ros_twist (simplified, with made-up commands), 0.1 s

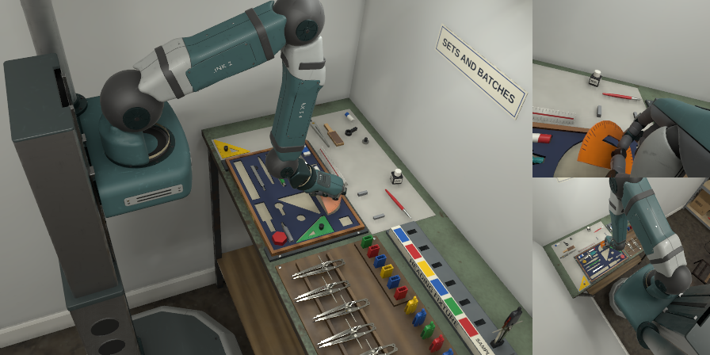R 511 -2 872, 19 30 -94, 88 -47 3, 2, tips 18 34 106, 19 58 108, 6 44 63. Base. Camera -33 -840 1893, 29 66 -70, 93 -38 3

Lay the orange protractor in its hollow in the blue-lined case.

twist: {linear: {x: -0.005, y: -0.005, z: -0.014}, angular: {x: 0.03, y: -0.09, z: -0.06}}
gripper: {position: 0.000}
thumb: {thumb_x: 0.000, thumb_y: 0.000, thumb_z: 0.000}
index: {index_x: 0.000, index_y: 0.000, index_z: 0.000}
middle: {middle_x: 0.000, middle_y: 0.000, middle_z: 0.000}
cmd_vel: {linear: {x: 0.000, y: 0.000}, angular: {z: 0.00}}
